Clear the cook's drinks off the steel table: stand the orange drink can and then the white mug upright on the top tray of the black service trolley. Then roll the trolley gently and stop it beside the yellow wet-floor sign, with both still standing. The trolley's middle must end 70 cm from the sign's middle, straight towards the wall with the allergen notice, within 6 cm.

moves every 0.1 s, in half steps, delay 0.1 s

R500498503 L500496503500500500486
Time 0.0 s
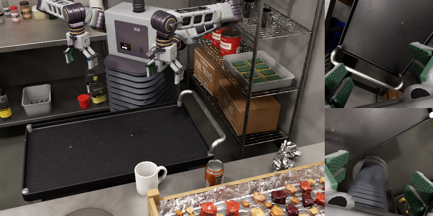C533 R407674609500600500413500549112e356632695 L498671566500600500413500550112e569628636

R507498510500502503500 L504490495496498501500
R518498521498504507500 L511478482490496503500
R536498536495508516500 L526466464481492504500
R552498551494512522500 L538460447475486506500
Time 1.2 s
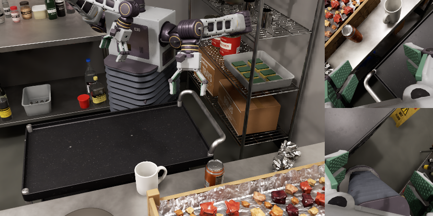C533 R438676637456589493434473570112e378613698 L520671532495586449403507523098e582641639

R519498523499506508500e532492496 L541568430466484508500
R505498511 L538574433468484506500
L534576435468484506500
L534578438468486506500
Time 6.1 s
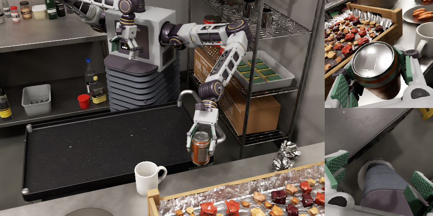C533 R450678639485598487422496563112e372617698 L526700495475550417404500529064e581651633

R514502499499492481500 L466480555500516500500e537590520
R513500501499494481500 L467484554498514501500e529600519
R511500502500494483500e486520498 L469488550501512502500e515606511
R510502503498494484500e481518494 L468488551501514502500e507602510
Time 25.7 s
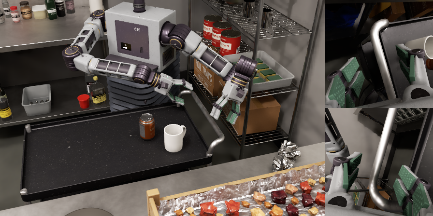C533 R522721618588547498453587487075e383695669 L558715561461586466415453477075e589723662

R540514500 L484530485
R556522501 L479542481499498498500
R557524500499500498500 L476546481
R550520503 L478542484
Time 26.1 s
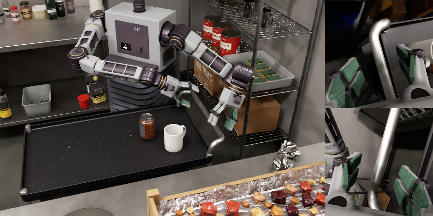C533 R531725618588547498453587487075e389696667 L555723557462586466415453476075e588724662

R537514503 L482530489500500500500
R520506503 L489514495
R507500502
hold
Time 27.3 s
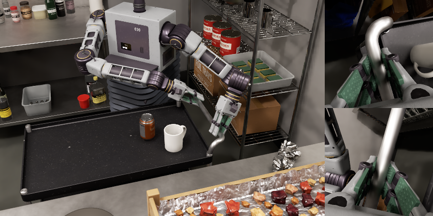C533 R537729618588547498453588487021e397699667 L552729554462586466415453476021e587725662

R487492502500502500500 L483496500500502500500
R478492501500504500500 L470496500
R468492501 L459496498500504500500
R461492501500506500500 L445496496500506500500e503486483
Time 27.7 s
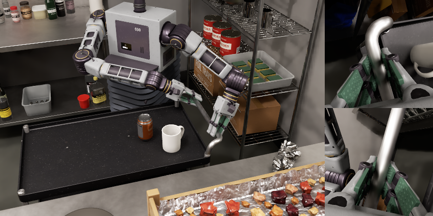C533 R534729617588547497453587487021e395699667 L549729553462586466415454476021e587725661

R456492500500508500500 L435496496500508500500e503480478
R451492501502510499500 L425496496500510500500
R448490503503510498500 L415496495498514501500
R449490505504508499500 L410496496498516501500
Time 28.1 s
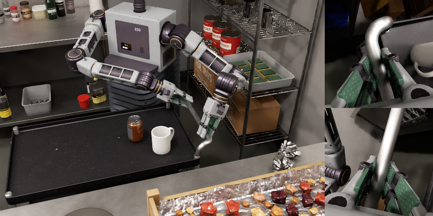C533 R522729614588547493453587487021e386698669 L537729551463587467414454477021e588722658

R452490505506508501500 L408496496498518501500
R451490508506510501500 L406496497497518502500
R448490506506508501500 L403496496497516502500
R441490501506506501500e463494514 L404496494497514502500
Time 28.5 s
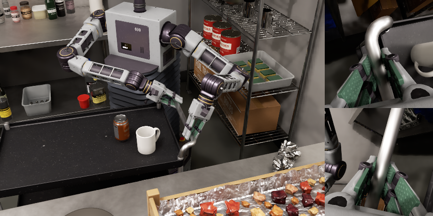C533 R511729613588546487452587490021e374698672 L521729549461587470413454483021e587716650

R436492494503504500500e465496516 L411496491498508501500
R437492492500504500500 L426496490498502501500
R435492488497504500500 L437496489498498501500
R432492488497504500500 L445496489500494503500
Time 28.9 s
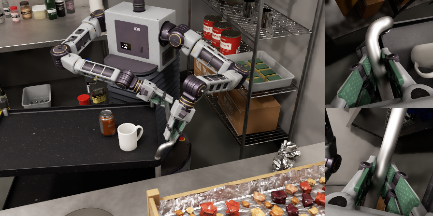C533 R499729614587547485452588496021e366696676 L501729548457587474411454494021e585709641

R429494488496504501500 L446496487500492503500e466514468
R426494490496506501500 L440494489500494500500e458526466
R420494492496506501500 L431494494500496500500
R418494496496508501500 L428496496500496500500
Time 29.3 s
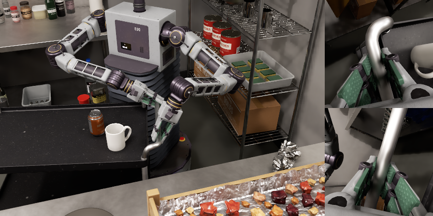C533 R488728612587547483452588497021e358697681 L487729547456587475411454496021e578711633

R420494499496508501500 L427496499501496502500
R422494502496508501500 L428496503501498502500
R423494507496508501500 L428496506500498503500
R424494508496508501500e453496547 L427496509501500502500
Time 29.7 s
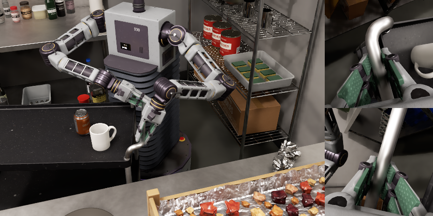C533 R472728612586547479452588498021e348698689 L471729547456587476411454498021e566716625

R427494512497508500500e457492544 L427496512501500502500
R427494516498508501500e458496548 L425496516501500502500
R428494520e461500551 L425496520501502502500
R431494524498506501500 L425496523
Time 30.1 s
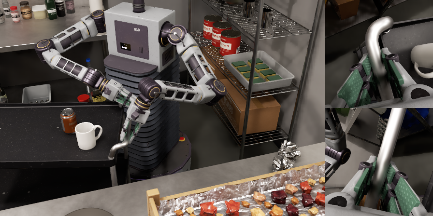C533 R457728614585547476452587499021e339698699 L455729549455586477411454499021e554719620

R434494526500506500500 L424496526500504500500
R437494529500506500500 L424496528500506500500
R440494534502506499500 L425496533
R444494536502506499500 L426496537501508502500
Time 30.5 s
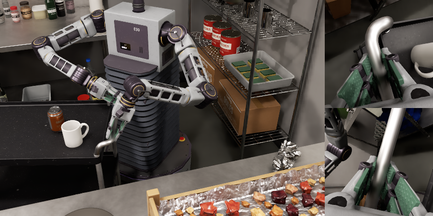C533 R442728618584547473451587499021e331699711 L439729553456587477411454500021e543721617

R451494538 L430496536
R460492537e480494544 L436496537
R473492534504504499500e483490537 L446496535500510503500
R485492531e489492525 L455496530
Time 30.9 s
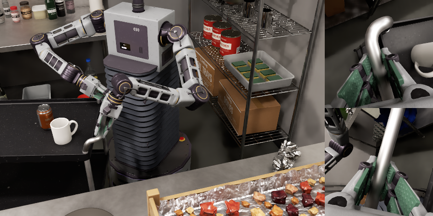C533 R429729624584547471451587499021e326699724 L427729559456587477411455499021e534722615

R496492525e493496518 L466496525
R504492519e498498507 L476496518
R509492513e500498497 L487496512
hold
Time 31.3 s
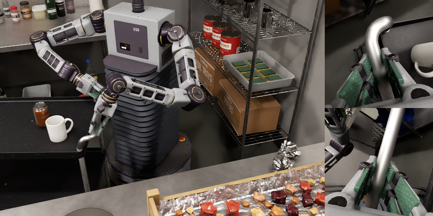C533 R425729627583546469451587500021e324698730 L422729562455587478411454501021e529723614

hold
L499496506
R502496503500500500500 L502496503500500500500
hold
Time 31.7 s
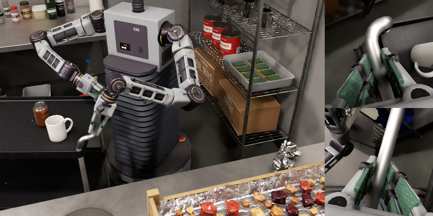C533 R425729627583546469451587500021e324698730 L421729562455587479411454502021e529723614

hold
hold
R501498502 L501496502
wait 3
R501498502500500500500
hold
hold
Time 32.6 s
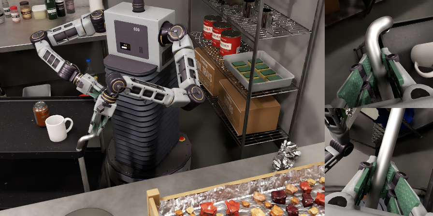C533 R425729627583546469451587500021e324698730 L421729562455587479411454501021e529723614

hold
R501498502500500500539 L501498502500500500539
hold
hold
hold
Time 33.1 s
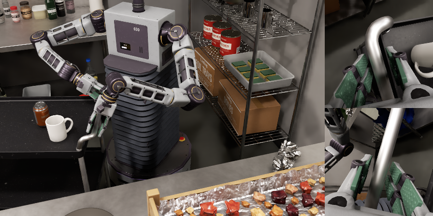C533 R425729627583546469451587500049e324698730 L421729562455587479411454501049e529723614

R500496503500500500517 L501496502500500500517
R498488507504500499500 L505484506498504501500
R492478513504498499500 L510468510498506501500
R477462517503498500500 L517446513
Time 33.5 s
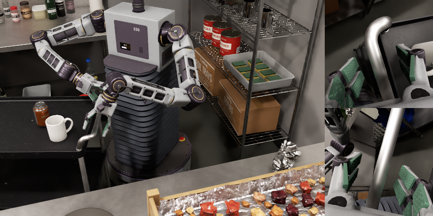C533 R425727628583546470452588502075e323698730 L422728563454586479411454503075e529723614

R463446520500500500537 L522424513500500500537
R455428520500500500500 L523408515
R459418518 L522400513500500500500
R469414512e492466513 L517402510
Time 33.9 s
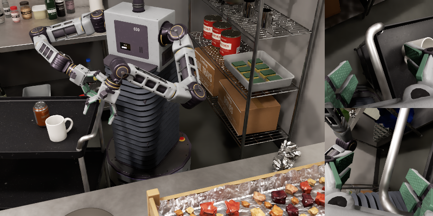C533 R417715631583547470452587502108e321694737 L426712565454586479411454504108e530718612

R479416508 L515406507
R489428505 L509422506
R495448504 L505442504e491464484
R500470503 L501466502e501468487
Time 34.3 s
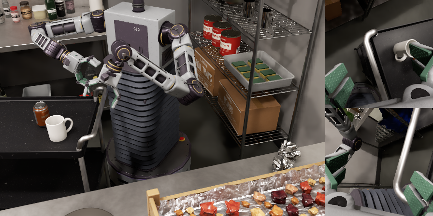C533 R412700633583547470451587502112e320687739 L429694567454586479411454504112e526711607

R501486502 L501484502
R501496502
hold
hold
hold
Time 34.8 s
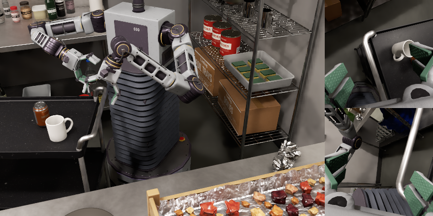C533 R412697633583547470452587502112e320686739 L429691566454586479411454504112e526706606

hold
R503496500 L503498500
hold
hold
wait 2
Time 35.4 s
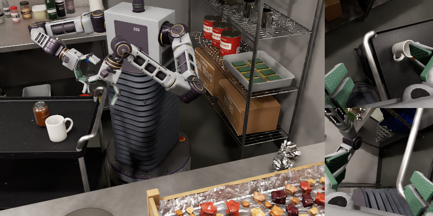C533 R412697633583547470452587502112e320686739 L429692566454586479411454504112e527707606

hold
hold
hold
hold
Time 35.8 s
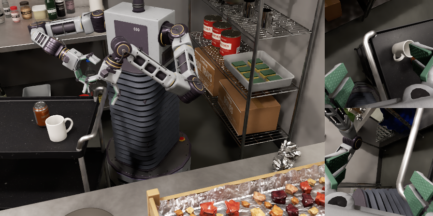C533 R412697633583547470452587502112e320686739 L429691566454586479411454504112e527707606

hold
hold
hold
hold
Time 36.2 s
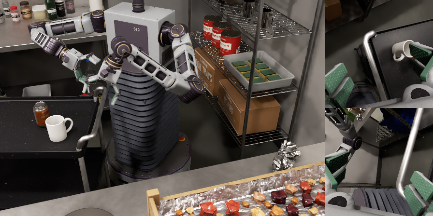C533 R412697633583547470452587502112e320686739 L429691566454586479411454504112e527707606

done
